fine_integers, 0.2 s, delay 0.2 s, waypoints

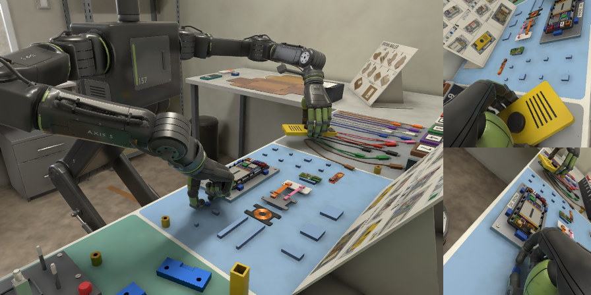R 445 -230 0, -1 0 -100, 19 98 -1, 6, tips 18 31 107, 18 60 108, 6 44 65, -10 42 57, -22 41 52. L 526 228 53, -2 -1 -100, -53 85 0, 67, tips 15 -7 124, 21 -90 125, 4 -90 126, -13 -90 121, -27 -85 109. Base. Camera 765 -709 388, -47 79 -40, 86 51 1
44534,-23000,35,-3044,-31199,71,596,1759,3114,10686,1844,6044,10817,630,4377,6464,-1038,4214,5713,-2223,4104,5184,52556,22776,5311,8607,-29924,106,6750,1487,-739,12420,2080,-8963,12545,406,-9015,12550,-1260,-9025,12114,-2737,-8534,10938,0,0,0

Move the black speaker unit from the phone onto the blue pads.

44552,-22769,2015,-3177,-31217,-8,491,1761,3225,10660,1800,6170,10820,633,4316,7400,-1007,4040,6378,-2159,3905,5840,52601,22814,5286,8684,-29880,54,5288,1893,-6839,10025,2067,-5099,11826,514,-6987,12137,-1213,-7939,12089,-2737,-8539,10936,-12,5,-3
